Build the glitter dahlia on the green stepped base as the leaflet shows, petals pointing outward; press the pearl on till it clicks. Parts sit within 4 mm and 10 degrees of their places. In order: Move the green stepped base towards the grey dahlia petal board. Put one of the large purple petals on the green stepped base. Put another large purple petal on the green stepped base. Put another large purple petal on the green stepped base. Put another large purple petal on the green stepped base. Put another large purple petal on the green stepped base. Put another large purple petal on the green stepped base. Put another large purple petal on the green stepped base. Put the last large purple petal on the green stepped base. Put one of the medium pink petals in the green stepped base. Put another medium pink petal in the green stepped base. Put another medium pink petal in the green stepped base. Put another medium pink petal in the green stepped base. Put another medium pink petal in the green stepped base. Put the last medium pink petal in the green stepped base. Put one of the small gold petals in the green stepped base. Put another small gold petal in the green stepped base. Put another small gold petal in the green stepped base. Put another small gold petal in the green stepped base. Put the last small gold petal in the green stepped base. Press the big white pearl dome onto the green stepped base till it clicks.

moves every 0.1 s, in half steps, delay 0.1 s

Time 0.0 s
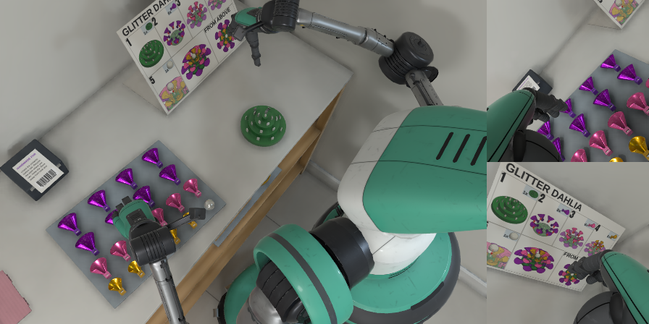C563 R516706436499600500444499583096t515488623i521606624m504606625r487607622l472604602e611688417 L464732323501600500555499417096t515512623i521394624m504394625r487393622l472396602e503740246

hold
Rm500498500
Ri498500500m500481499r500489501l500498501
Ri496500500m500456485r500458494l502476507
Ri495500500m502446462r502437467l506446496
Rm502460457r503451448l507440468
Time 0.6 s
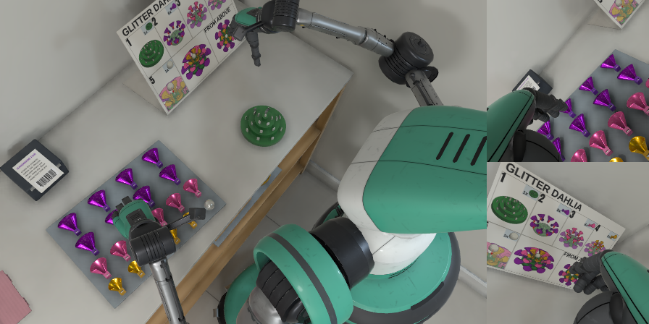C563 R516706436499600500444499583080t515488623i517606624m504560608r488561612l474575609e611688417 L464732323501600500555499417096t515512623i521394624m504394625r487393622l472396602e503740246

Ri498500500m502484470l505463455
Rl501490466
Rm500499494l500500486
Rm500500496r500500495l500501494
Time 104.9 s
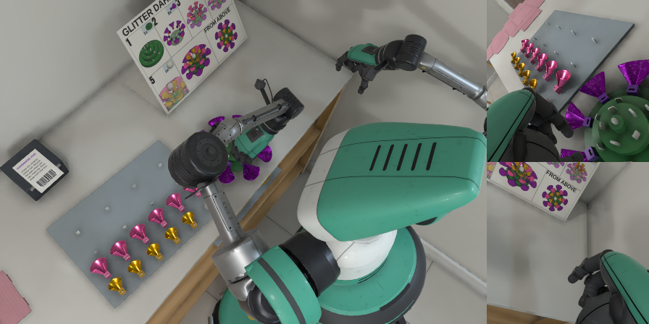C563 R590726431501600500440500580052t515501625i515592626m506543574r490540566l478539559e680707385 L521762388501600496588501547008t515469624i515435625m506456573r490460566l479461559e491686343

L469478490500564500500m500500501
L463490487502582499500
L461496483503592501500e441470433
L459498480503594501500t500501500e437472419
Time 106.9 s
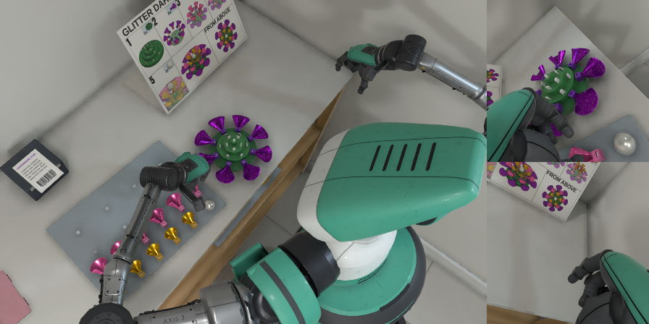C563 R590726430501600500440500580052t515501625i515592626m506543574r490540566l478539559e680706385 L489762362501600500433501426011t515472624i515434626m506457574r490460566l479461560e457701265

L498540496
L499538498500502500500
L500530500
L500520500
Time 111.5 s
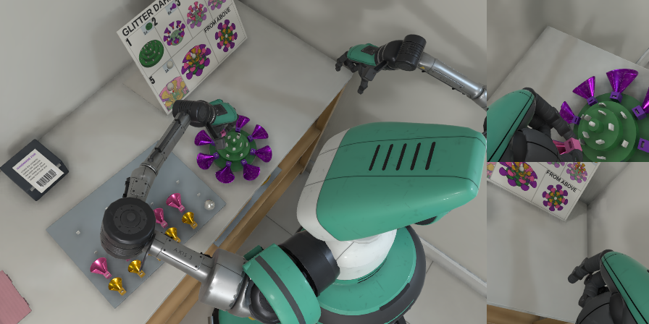C563 R590726431501600500440500580052t515501625i515592626m506543574r490540566l478539559e680706385 L507760407495600505420499441002t515466624i516442625m507455563r490457556l478458551e462694314

L508532521
L502530508
L499528503
L499522498
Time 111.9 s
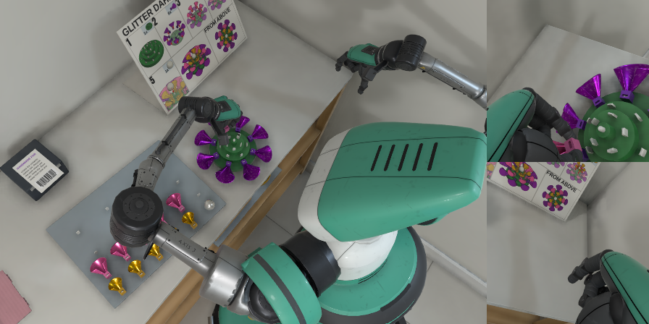C563 R590726430501600500440500580052t515501625i515592626m506543574r490540566l478539559e681706385 L508766410495600506419500442002t515466624i516442625m507455563r490457556l478458551e463698317

L499516498
hold
hold
hold
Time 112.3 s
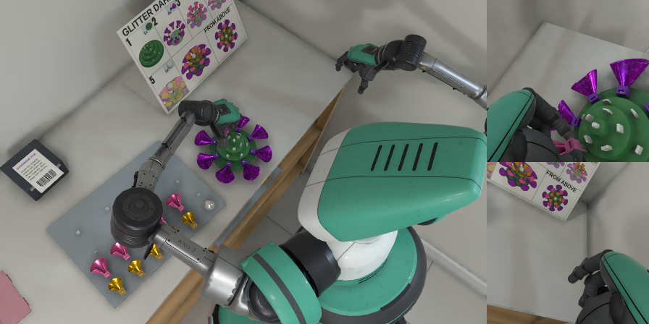C563 R590726430501600500440500580052t515501625i515592626m506543574r490540566l478539559e681706385 L508768409495600507419500442002t515466624i516442625m507455563r490457556l478458551e463699317

L501502502499498498500
L502504504496498497500
L502504504496500497500
L501506502496500497500
L500508500
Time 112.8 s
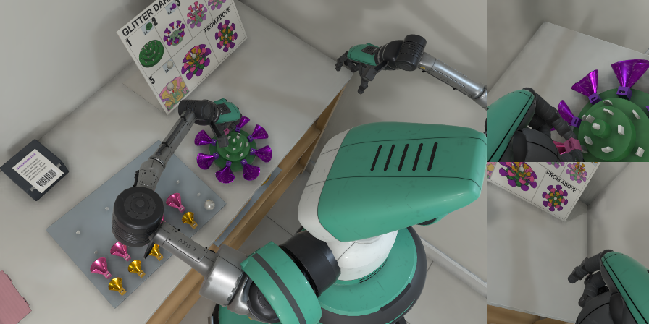C563 R590726431501600500440500580052t515501625i515592626m506543574r490540566l478539559e681706385 L509769410497600505419500441002t515466624i516442625m507455563r490457556l478458551e464701319

L499510498
L499512498e500496500
L499514498e500498500
L500514500
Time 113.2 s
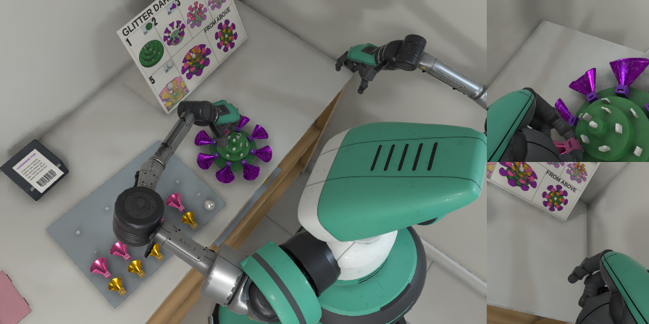C563 R590726430501600500440500580052t515501625i515592626m506543574r490540566l478539559e680706385 L509771410497600504419500441002t516466624i516442625m507455563r490457556l478458551e464701319

L500514500
L500510500
hold
L500506500
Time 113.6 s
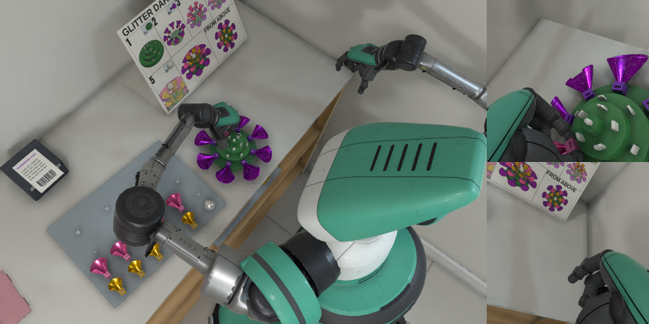C563 R590726430501600500440500580052t515501625i515592626m506543574r490540566l478539559e680706385 L509773410497600504419500441003t516467624i516443625m507455563r490457556l478458551e464702319

hold
Li501510497
hold
hold
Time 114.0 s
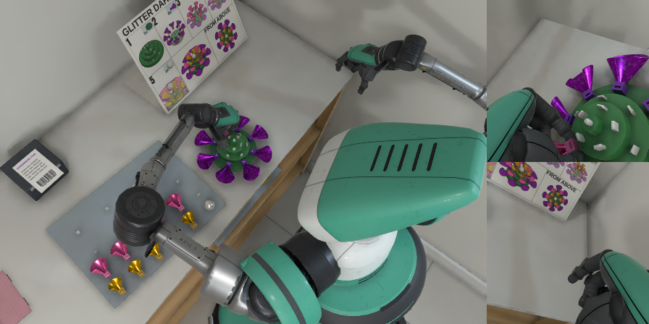C563 R590726430501600500440500580052t515501625i515592626m506543574r490540566l478539559e680706385 L509773410498600504419501441003t516467624i516443625m507455563r490457556l478458551e464702319

hold
Lt501492498i501506498
Lt500498499i500502499
Lt500501500i500499500
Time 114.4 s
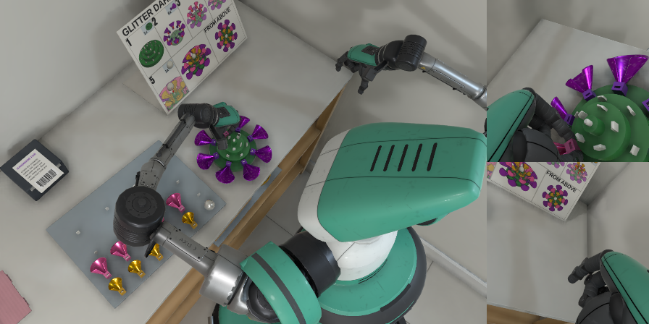C563 R590726430501600500440500580052t515501625i515592626m506543574r490540566l478539559e680706385 L509773410498600504419501441003t516467624i516443625m507455562r490457556l478458551e464702319

Lt500501500i500498500
Lt500502500
Lt500502500i499497500
Lt500506500i499492500m500500502r500501502l500501501
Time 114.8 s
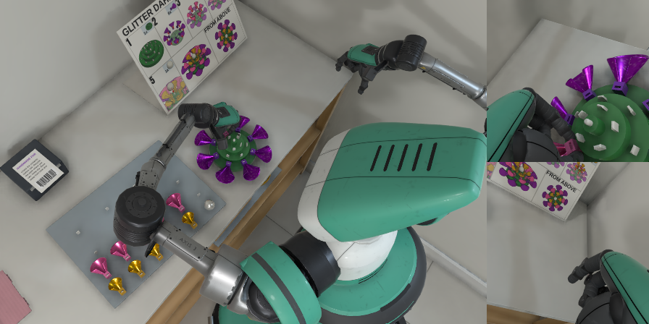C563 R590726430501600500440500580052t515501625i515592626m506543574r490540566l478539559e680706385 L509773410497600504419500441005t516469624i516442625m507455563r490457556l478458551e464702319

Lt500507500i499490500m500501505r500502504l500502503
Li499490501m500503506r500501503l501502506
Lt499506501i499492501m500500505r500501506l500501504
L499502498t499501501i499496501m500500507r500501507l501501505
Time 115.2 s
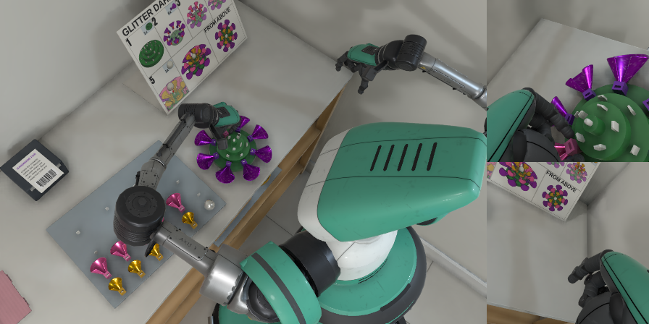C563 R590726430501600500440500580052t515501625i515592626m506543574r490540566l478539559e680706385 L509773410497600504419500441012t515474623i515435625m507457568r490459560l478460556e464702319

L500494500t500497500i500501500r500501505
L500484500t501492499i501507499m500500501r500499500l501500500
L500468500t501489497i502511497m500500497r500500497l501500497
L499456498t500491498i501509498r500500497
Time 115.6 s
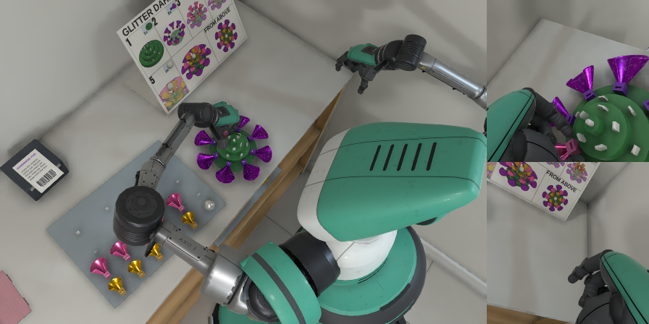C563 R590726431501600500440500580052t515501625i515592626m506543574r490540566l478539559e680706385 L509771410497600504419500441007t516469623i516437624m507457572r490459564l479461558e464701319

L497450493t499505502i499495502m499500502r500500502l500500502
L491452480500498500500m499500502r500500502e492470473
L479462455499496498500m500500502r500500502l500500502
L463474427497494499500m500500502r500500501l500500501
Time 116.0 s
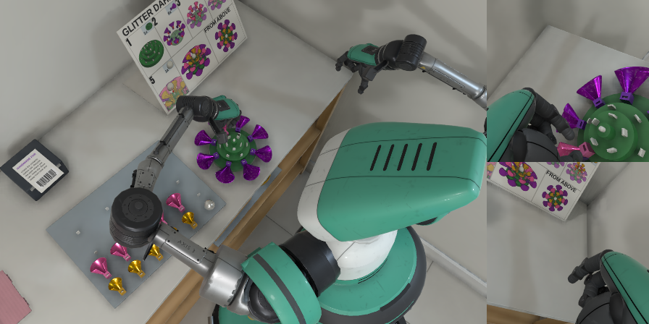C563 R590726431501600500440500580052t515501625i515592626m506543574r490540566l478539559e680706385 L507761407497600504420500440010t515471624i515435626m506457573r490460565l479461559e462696313

L447488399497492499500t500501500r500500501
L439496381497490499500e469498369
L435500372496488497500e479508357
L436500371496488497500e492522358
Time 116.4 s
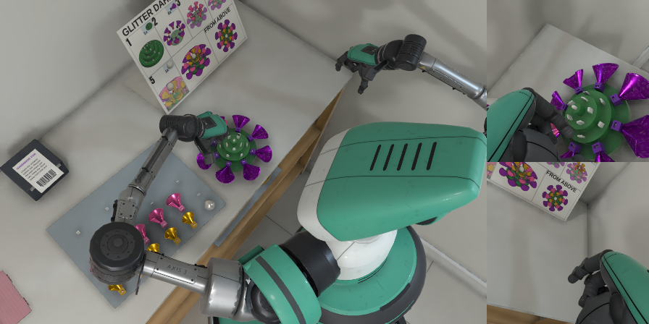C563 R590726430501600500440500580052t515501625i515592626m506543574r490540566l478539559e680707385 L496759386498600503424500435011t515472625i515434626m506457574r490460566l478461560e456696287

L435500373495490498500e505530356
L437504377495490498500e519538363
L445508393496492497500e526538383
L456518412496494497500
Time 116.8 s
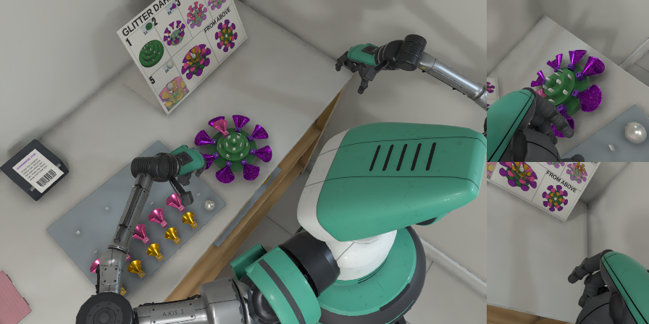C563 R590726430501600500440500580052t515501625i515592626m506543574r490540566l478539559e680706385 L483759360499600502429501429011t515472625i515434626m506457574r490460566l478461560e459703259

L472528445496496500500
L484538472
L494540492
L496540497
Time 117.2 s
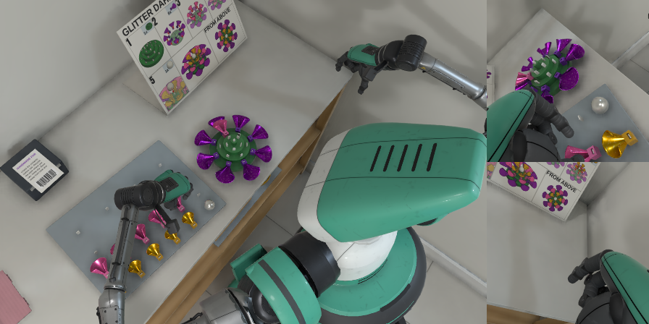C563 R590726430501600500440500580052t515501625i515592626m506543574r490540566l478539559e680706385 L478765350500600500431500428011t515472625i515434626m506457574r490460566l478461560e461707252

L499530498
L500520500
L500510500
hold
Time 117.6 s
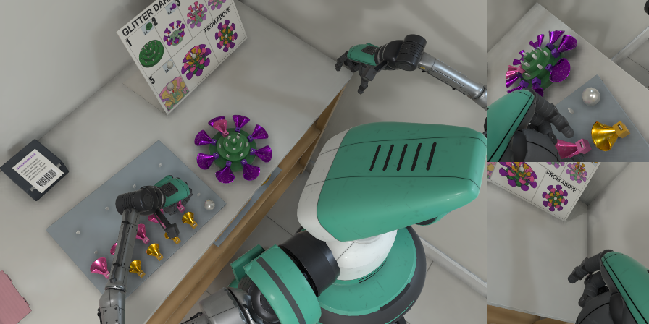C563 R590726430501600500440500580052t515501625i515592626m506543574r490540566l478539559e680706385 L478771350500600500431500428011t515472625i515434626m506457574r490460566l478461560e461707253

hold
hold
L504506503
L507516506
L507526506
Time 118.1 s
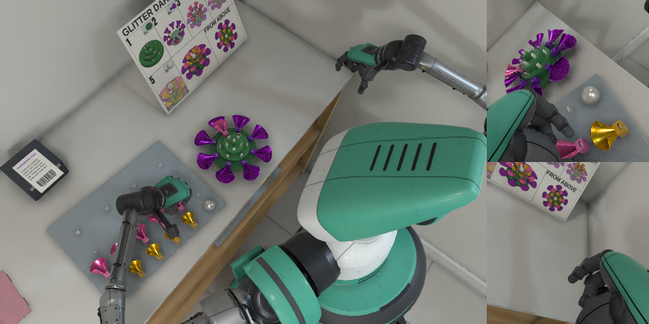C563 R590726430501600500440500580052t515501625i515592626m506543574r490540566l478539559e680706385 L478772351500600500431500428011t515472625i515434626m506457574r490460566l478461560e461708254

L504530505
L502526504
L501518502
L500508500
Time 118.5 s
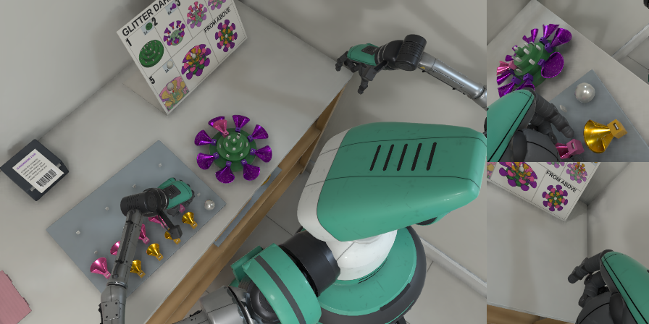C563 R590726430501600500440500580052t515501625i515592626m506543574r490540566l478539559e680706385 L479778352500600500431500428011t515472625i515434626m506457574r490460566l478461560e460708256

hold
hold
Lt500496500i500504500
Lt500494500i500506500
Lt500494500i500507500
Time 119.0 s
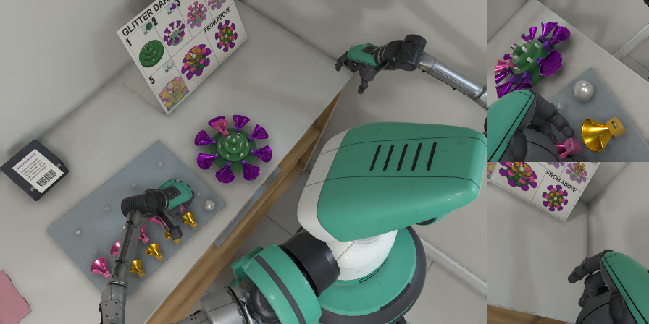C563 R590726430501600500440500580052t515501625i515592626m506543574r490540566l478539559e680706385 L479778352500600500431500428009t515470625i515436626m506457574r490460566l478461560e460708256

Lt500494500i501507500
Lt500497500i501507500
Lt501496498i501505498
Lt501491497i501509496m500500497r500500498l501500498
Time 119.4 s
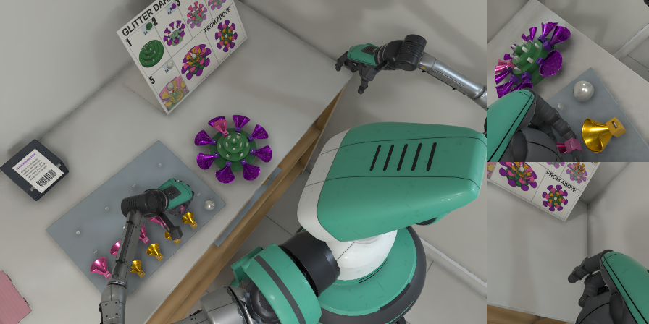C563 R590726430501600500440500580052t515501625i515592626m506543574r490540566l478539559e680706385 L479778352500600500431500428003t515467625i516441627m506457574r490460566l478461560e460708256

Lt501487496i502512495r500500497
L500498500m500500497r500500497l501500497
L500488500t501488496m500500497r500500497
L500474500m500500497r500500497l501500498
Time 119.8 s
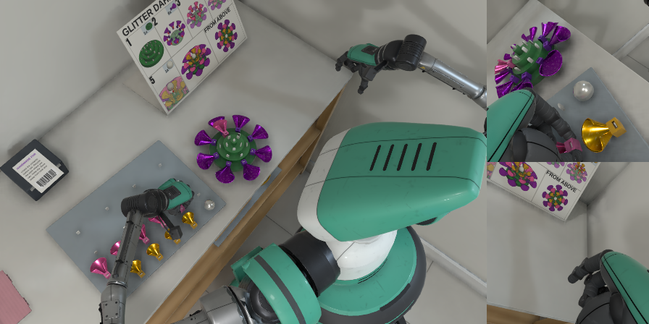C563 R590726430501600500440500580052t515501625i515592626m506543574r490540566l478539559e680706385 L479778352500600500431500428001t515466624i516442626m506456571r490460563l479461557e460708255

L500456500m500500497r500500497l500500498
L500442500499498498500
L503432505499496498500m500500497r500499497l500500498
L510434515500492500500
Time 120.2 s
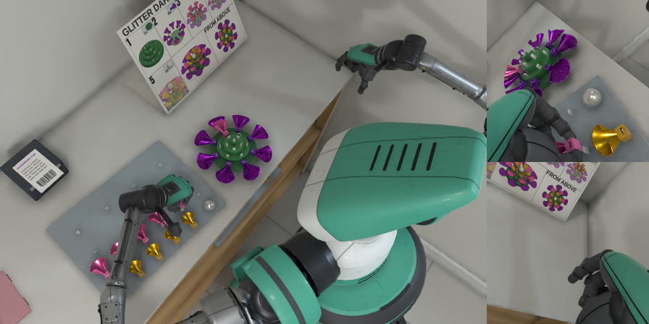C563 R590726430501600500440500580052t515501625i515592626m506543574r490540566l478539559e680706385 L479768352500600500432500427001t515466624i516442626m506456568r490460560l479461554e461707254

L523448544501478502500m500500497r500499498l500499498e489476523
L537464573501462502500e481466549
L550480596501452502500m500499497r499499498l500499498e478456579
L557492610504444503500e479450605
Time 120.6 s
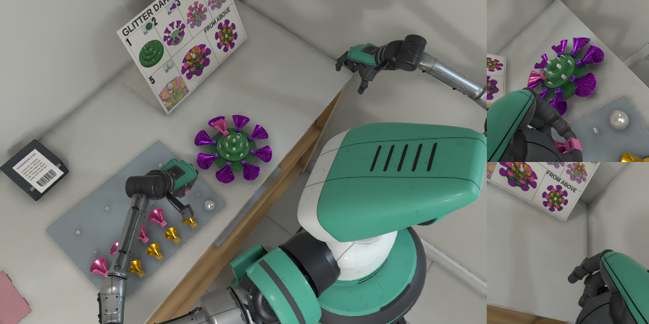C563 R590726430501600500440500580052t515501625i515592626m506543574r490540566l478539559e680706385 L484759362499600500447499415002t515466624i516442626m506456565r490459557l478460552e458701263

L559498616504442505500e486446624
L561500615504442505500r500498499l500499499e494464640
L560500611504444503500e511470648
L555506602504448503500
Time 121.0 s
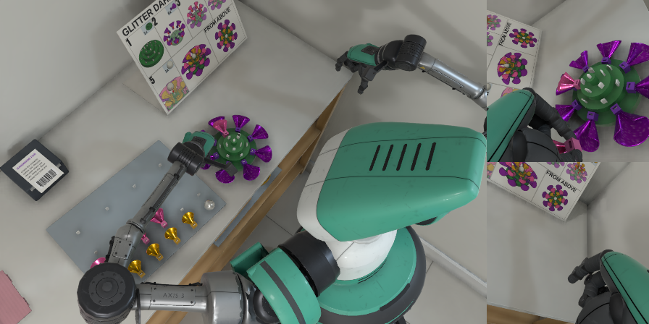C563 R590726430501600500440500580052t515501625i515592626m506543574r490540566l478539559e680706385 L496758386496600499485499401002t515466624i516442626m506455563r490457556l478459551e457692291

L542514580504458503500
L526524550504474503500
L511528523502488504500
L503530507501496502500
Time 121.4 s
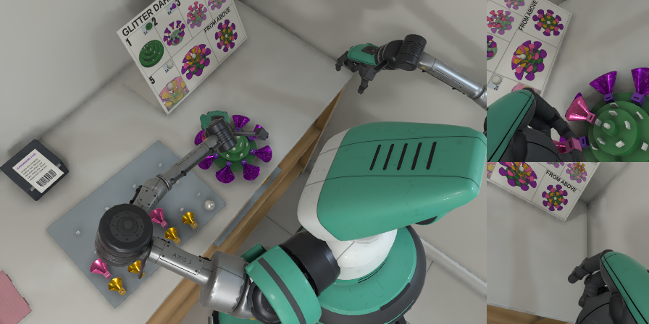C563 R590726431501600500440500580052t515501625i515592626m506543574r490540566l478539559e680706385 L504762400494600499510500400002t515466624i516442626m506455563r490457555l478458550e461691308

L500528500
L499522498
L500514500
L500506500
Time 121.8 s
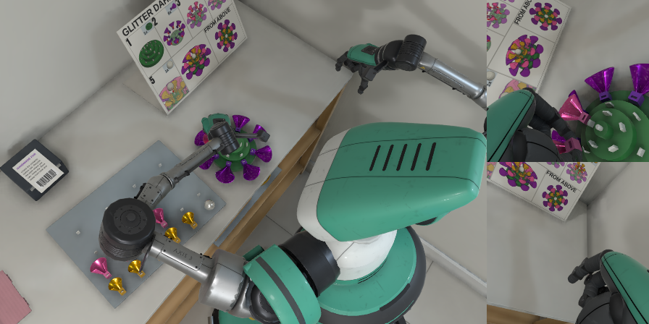C563 R590726430501600500440500580052t515501625i515592626m506543574r490540566l478539559e680706385 L504767400494600499511500401002t515466624i516442626m506455563r490457555l478458550e461694310

hold
hold
L499502498501498497500
L499504498500496496500
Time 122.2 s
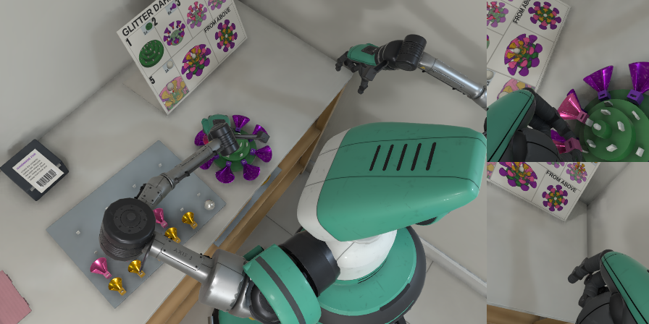C563 R590726430501600500440500580052t515501625i515592626m506543574r490540566l478539559e680706385 L504768400494600499511500401002t515466624i516442626m506455563r490457555l478458550e461694310

L500506500500496496500t503489497
L500506500
L500508500
L500510500
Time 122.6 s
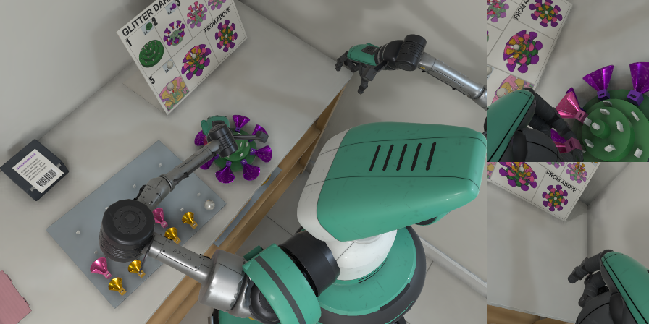C563 R590726431501600500440500580052t515501625i515592626m506543574r490540566l478539559e680706385 L504769400496600499513500401002t516466624i516442626m506455563r490457555l478458550e460695309

L500514500
L500514500t500488496e503500505
L500516500
L500514500
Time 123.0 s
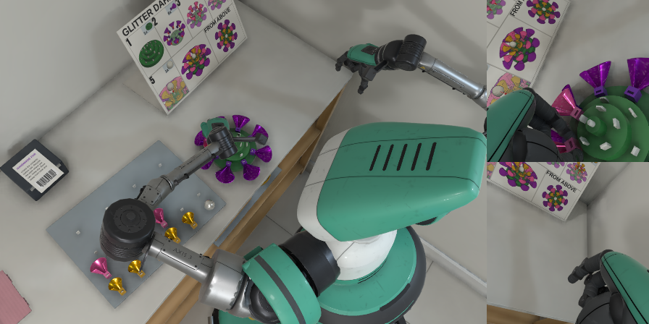C563 R590726431501600500440500580052t515501625i515592626m506543574r490540566l478539559e680706385 L504772400496600500513500401002t516466624i516442626m506455563r490457555l478458550e461696310

hold
hold
L499504498499500498500
hold
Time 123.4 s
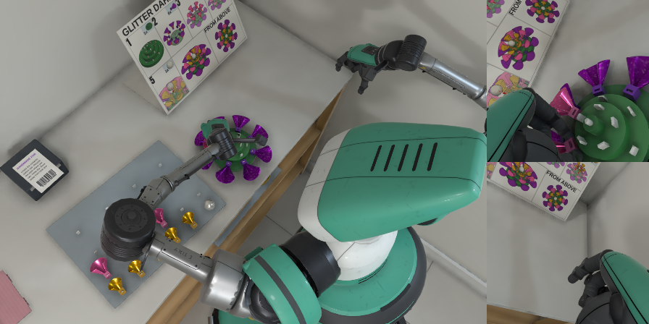C563 R590726430501600500440500580052t515501625i515592626m506543574r490540566l478539559e680706385 L504773400497600500513500401002t515466624i516442626m506455563r490457555l478458550e460696310

hold
hold
Lt501494498i501506498
Lt500499500i500501500
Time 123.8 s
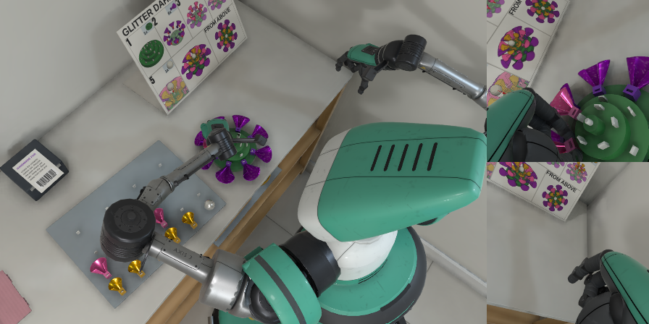C563 R590726430501600500440500580052t515501625i515592626m506543574r490540566l478539559e680706385 L504773400497600500513500401002t515466624i516442626m506455563r490457555l478458550e460697310

Lt500501500i500499500
Lt500501500i500498500
Lt500502500i500497500
Lt500503500i499496500
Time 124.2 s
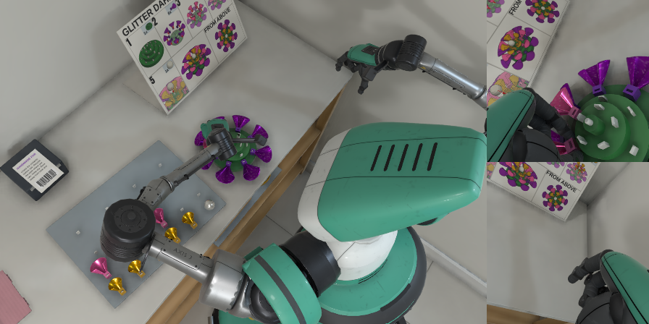C563 R590726430501600500440500580052t515501625i515592626m506543574r490540566l478539559e680706385 L504773400497600500513500401005t515468624i516441625m506455563r490457555l478458550e460697310

Lt500507500i499492500m500502503r500502504l500501503
Lt500507500i499491500m500503505
Lt500507500i499492500m500501507r500502507l501502506
Lt500505500i499494500r500500504l501501503
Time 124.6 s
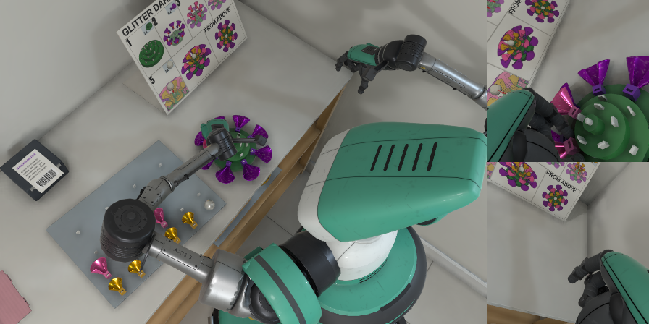C563 R590726430501600500440500580052t515501625i515592626m506543574r490540566l478539559e680706385 L504773400497600500513500401012t515473624i515434625m506458568r490459560l478460554e460697310

L502498499t499502500i499498500m500499506r500501506l501501505
L502488499t500496500i500502500
L500474500t500490499i501508499m500499501r500500501l501500501
L498460501t501487498i502512498m500500497r500500497l501500497
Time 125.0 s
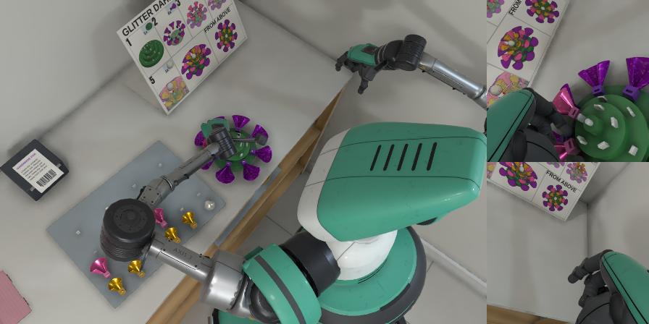C563 R590726431501600500440500580052t515501625i515592626m506543574r490540566l478539559e680706385 L504771400497600499513500401010t515471624i515434625m506457573r490460565l479461559e460696310

L498454496t500502501i500499501m500500501r500500501l500500501
L497450493500502500500i499496501m500500502r500500502
L486456476500510500500i499495501r500500502l500500502
L473466453500520500500l500500501e481488427
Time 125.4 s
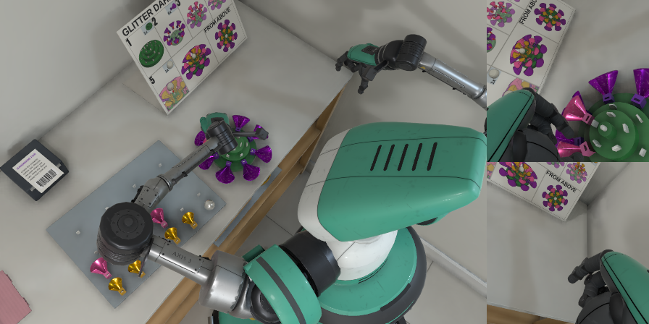C563 R590726431501600500440500580052t515501625i515592626m506543574r490540566l478539559e680706385 L503761398497600500510500401011t515472625i515435625m507457574r490460566l479461559e459692305

L456480426499530498500m500500501e477502396
Re498500501 L445492407499538498500e480518370
L437498395499542498500e487534356
L435500391499544498500e500544356
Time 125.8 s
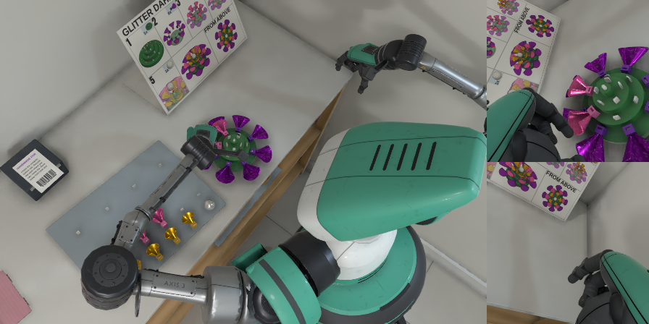C563 R590726430501600500440500580052t515501625i515592626m506543574r490540566l478539559e680706385 L492759380497600500485500401012t515472625i515435625m507457574r490460566l478461560e456695280

L435500391499546498500e515548364
L437500391499546498500
L437502391497546499500
L435502391496546497500
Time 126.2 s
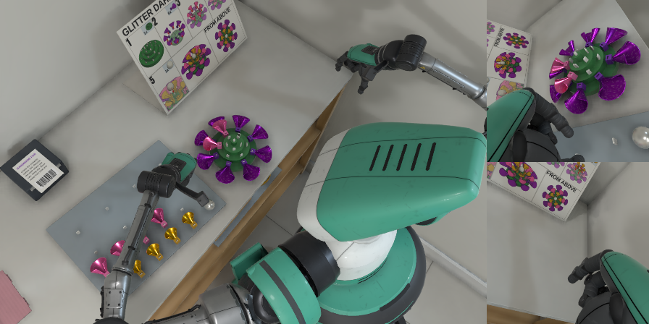C563 R590726430501600500440500580052t515501625i515592626m506543574r490540566l478539559e680706385 L479759358498600501455501411012t515472625i515434625m507457574r490460566l478461560e461705254

L439504400496542497500
L448512414496536497500
L463522436496528500500
L477532462496516500500
